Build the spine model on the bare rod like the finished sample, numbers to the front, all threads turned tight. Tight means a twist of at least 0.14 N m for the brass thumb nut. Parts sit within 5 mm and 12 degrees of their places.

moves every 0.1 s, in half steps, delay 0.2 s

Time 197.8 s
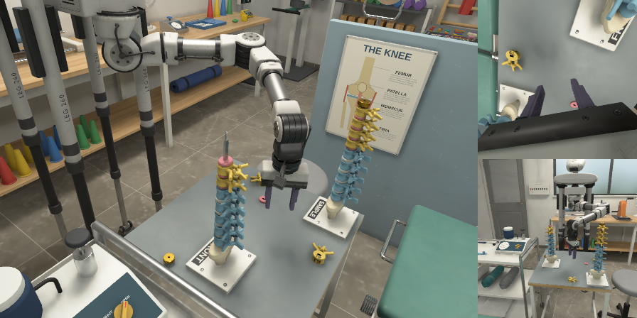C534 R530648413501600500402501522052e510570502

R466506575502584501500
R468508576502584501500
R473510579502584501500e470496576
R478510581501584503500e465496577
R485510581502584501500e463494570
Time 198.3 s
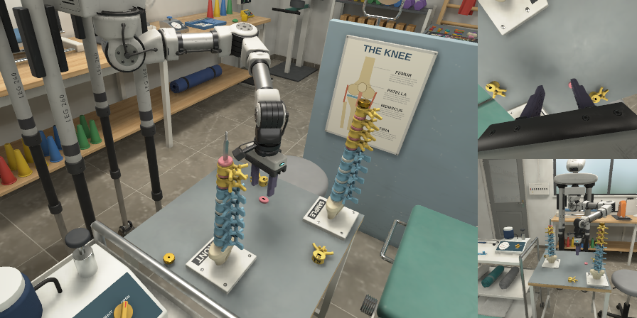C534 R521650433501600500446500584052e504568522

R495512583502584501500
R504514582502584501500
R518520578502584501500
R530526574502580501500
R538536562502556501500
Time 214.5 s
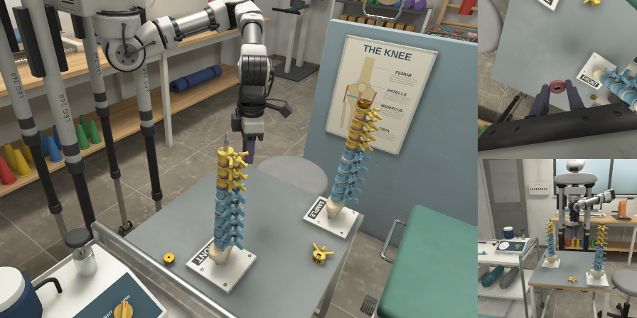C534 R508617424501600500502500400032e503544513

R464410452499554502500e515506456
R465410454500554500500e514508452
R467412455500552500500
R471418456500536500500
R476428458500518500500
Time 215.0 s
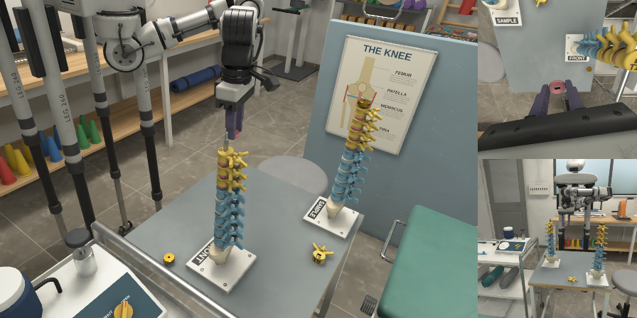C534 R499592412500600500453500412032e505541501

R484444467
R491462476
R496480488
hold
hold
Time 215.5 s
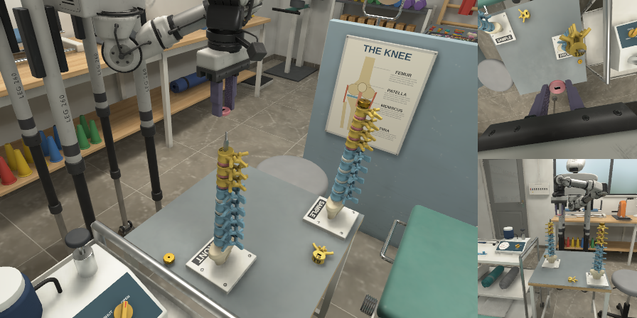C534 R494577403500600500442500418032e504535492

R502502501
hold
hold
hold
R502502501
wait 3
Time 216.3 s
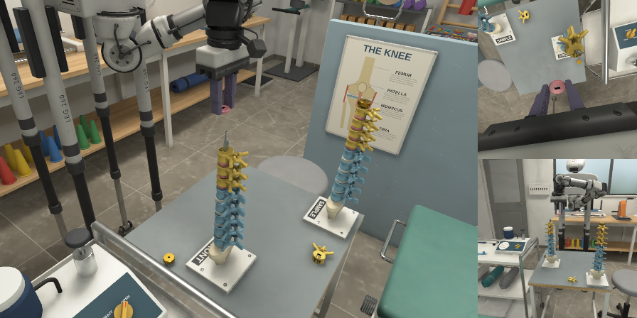C534 R494577403500600500443500418032e504535492

R508498471
R516498442
R516500429
R509502436
R504502451
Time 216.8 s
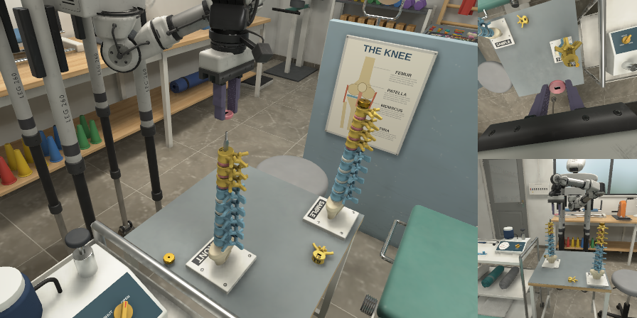C534 R497577393500600500443500418032e504534482

R499502466
R496504480
R497504490
R498506495
R499510497
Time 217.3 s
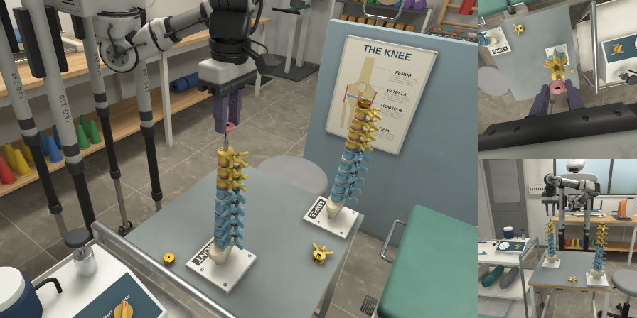C534 R497578385500600500443500418032e503535474

R500514500
R502514501
R500508500
hold
R500500500
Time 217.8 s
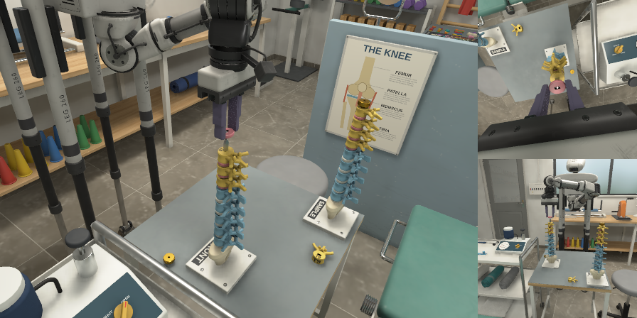C534 R497580385500600500443500418032e504536474

hold
R500504500
R500520500
R500538500
R500542500
R500534500500500500514
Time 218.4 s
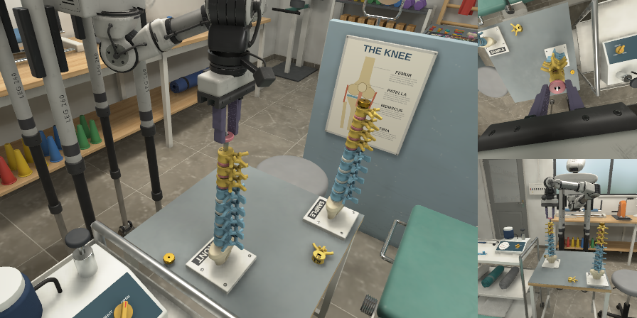C534 R496584385500600500443500418032e505538475

R500518500
R500506500
hold
hold
hold
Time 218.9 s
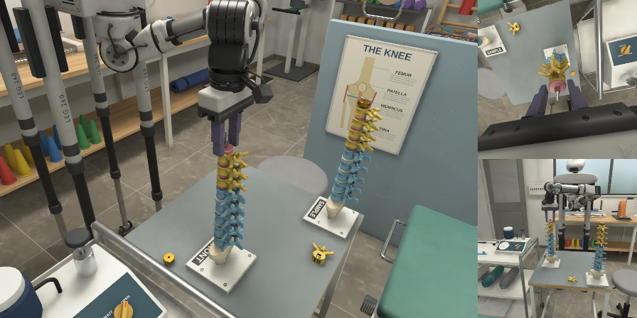C534 R497589385500600500443500418046e506540475

hold
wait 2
R480492514
R458488530500500500504
R445490549
R444504565500498500500e502498556
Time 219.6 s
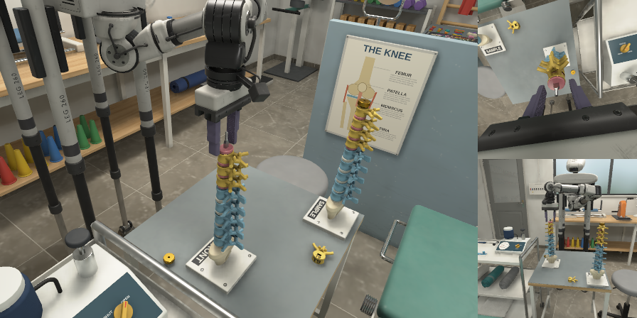C534 R492588388500600500443500418046e505538478

R456528578500488500500
R475552585499476502500
R497568582501466503500
R517574574501458503500
R537578559500454500500
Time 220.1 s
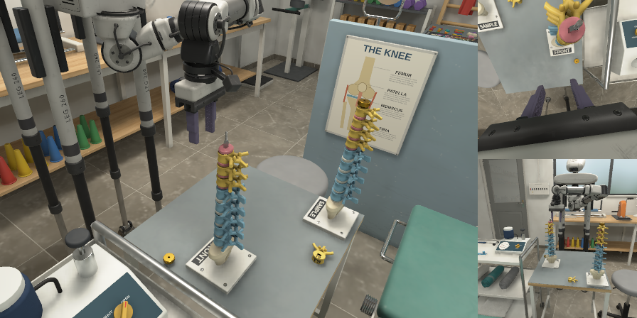C534 R484597408500600500456500410050e505540496

R553580543500454500500
R567580527502456501500
R573580515502456501500
R576578501500456500500
R576576488498456499500
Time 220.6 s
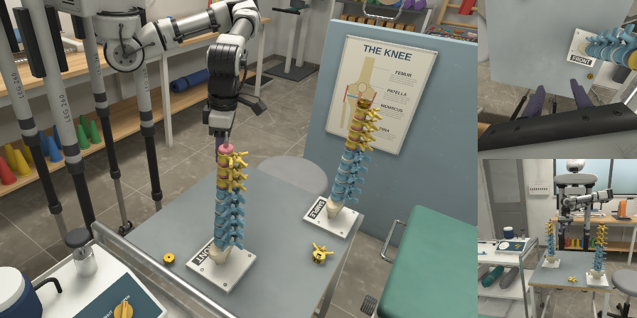C534 R498618418500600500497500400050e506547508

R575572477501454498500e517544474
R574572470501454498500
R574570462499456497500
R576564456499456497500
R579556453500454500500
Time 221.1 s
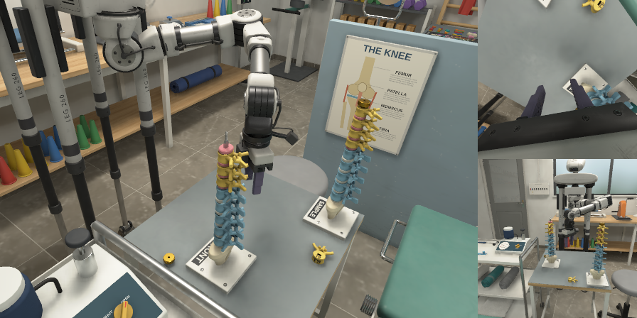C534 R518638412500600500538500407050e510559500

R582550452500454500500
R585544451499456497500
R589538450499456497500
R593534452499456497500
R590534455498460499500
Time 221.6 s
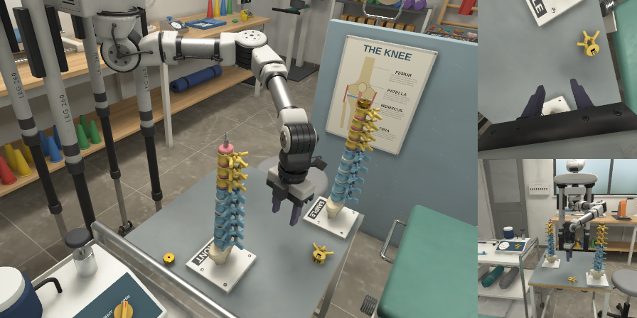C534 R540652399500600501572501431050e512570482

R579538462498476499500
R566542468
R541542478
R521538488
R508522494
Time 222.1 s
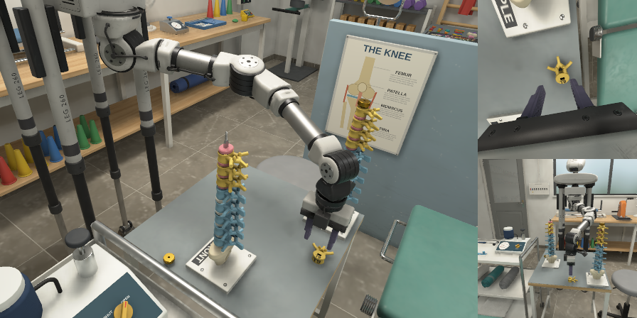C534 R558663390499600500584501446050e509581462

hold
hold
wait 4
R498498499
hold
hold
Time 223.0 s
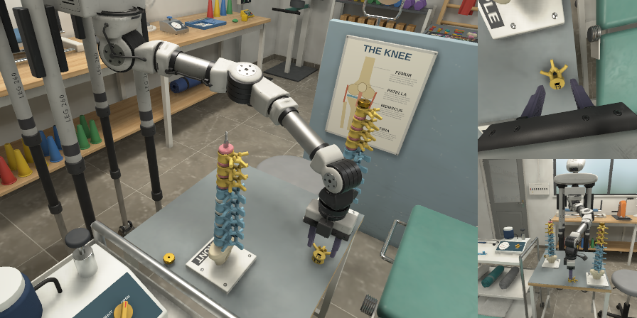C534 R559666389500600500584500446050e508583460

hold
R499520497500498500500
R497538497
R496540499
R500528500
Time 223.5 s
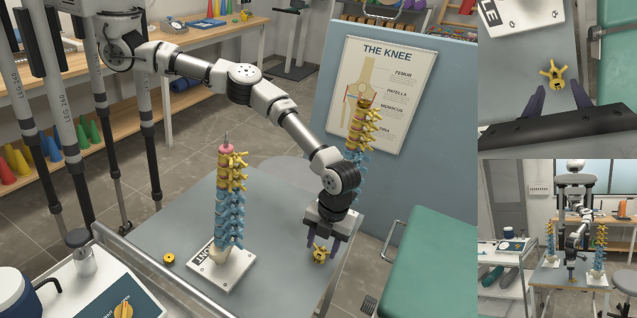C534 R559669389500600500584500446050e507585459

R500514500
hold
hold
R500500500500500500478
hold
R500500500
